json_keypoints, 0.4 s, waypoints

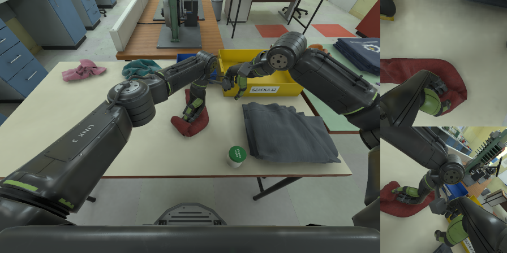R 524 -157 140, 0 1 -100, 86 50 1, 40, tips 15 19 124, 21 74 125, 4 74 125, -13 75 122, -28 77 109. L 480 8 36, -62 57 -54, -40 37 84, 21, tips 15 -29 124, 21 -65 125, 4 -65 125, -12 -65 122, -27 -67 109. Base. Head 0 54. Camera 96 -2 514, 59 0 -81, 0 -100 0
{"right": {"points": [524.3, -158.9, 260.3, 498.4, -172.3, 140.0, 550.4, -142.1, 140.5], "thumb": [15.2, 19.3, 124.2], "index": [21.2, 74.5, 125.3], "middle": [3.8, 74.3, 125.5], "ring": [-12.7, 74.9, 121.5], "little": [-27.9, 77.1, 109.3]}, "left": {"points": [554.7, -60.3, 101.4, 472.0, 15.1, 53.6, 488.2, 0.2, 19.3], "thumb": [15.1, -29.2, 124.2], "index": [21.0, -64.7, 124.9], "middle": [4.1, -65.2, 125.5], "ring": [-12.4, -64.8, 122.0], "little": [-27.2, -66.5, 109.1]}, "base": [0.0, 0.0, 0.000], "head": [0.001, 0.943]}

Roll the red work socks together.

{"right": {"points": [523.9, -158.1, 260.3, 498.4, -171.9, 140.0, 550.4, -141.2, 140.6], "thumb": [15.3, 19.1, 124.2], "middle": [3.9, 74.8, 125.4], "little": [-27.8, 77.3, 109.3]}, "left": {"points": [569.6, -68.4, 120.9, 487.8, -0.5, 60.3, 511.9, -20.5, 24.2], "thumb": [15.1, -25.9, 124.2], "index": [21.0, -66.7, 124.9], "middle": [4.1, -71.4, 125.2], "ring": [-12.4, -68.1, 122.0], "little": [-27.2, -69.8, 109.1]}, "base": [-0.1, 0.0, 0.000]}
